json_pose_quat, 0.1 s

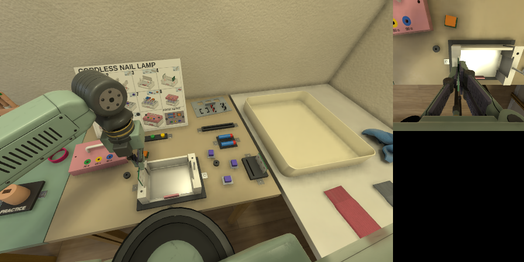R 511 68 137, 0 0 -100, -14 -99 0, 3. Base. Camera 230 -25 546, 63 -21 -75, -31 -95 0
{"arm": {"position": [0.511, 0.068, 0.137], "rotation": [0.000, -0.998, 0.070, 0.002], "gripper": 0.003}, "base": [0.000, 0.000, 0.000]}

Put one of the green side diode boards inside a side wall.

{"arm": {"position": [0.510, 0.069, 0.133], "rotation": [0.000, -0.998, 0.070, 0.000], "gripper": 0.000}}
